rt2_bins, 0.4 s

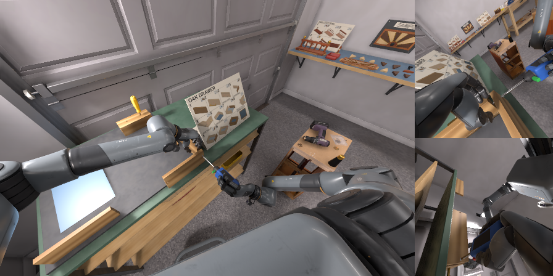R 363 -187 39, 90 43 8, -40 74 55, 36, tips 12 19 122, 26 69 125, 6 75 125, -14 64 120. L 528 -98 103, -2 -7 -100, -35 94 -6, 30, tips 17 -23 123, 26 -70 124, 6 -70 127, -15 -70 121. Base. Camera 122 -26 634, 62 -22 -75, -33 -94 0

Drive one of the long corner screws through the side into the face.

0 128 128 128 128 128 128 201 128 128 128 128 128 128 128 128 128 128 128 128 140 126 138 128 128 128 166 128 128 128 128 128 128 128 126 128 128 128 128 128 128 128
